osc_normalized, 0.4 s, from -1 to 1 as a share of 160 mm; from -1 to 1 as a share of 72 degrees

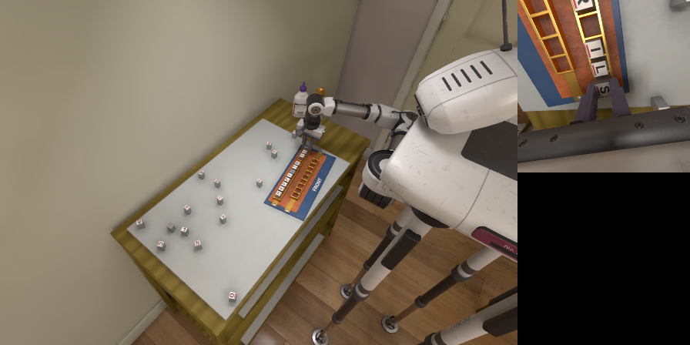R 598 -178 63, 0 0 -100, 98 19 0, 19. Base. Camera 191 680 967, 40 -51 -76, -78 -63 1

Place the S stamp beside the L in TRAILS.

[0.000, -0.003, -0.069, 0.000, 0.000, 0.000, 0.99, 0.000, 0.000, 0.000]
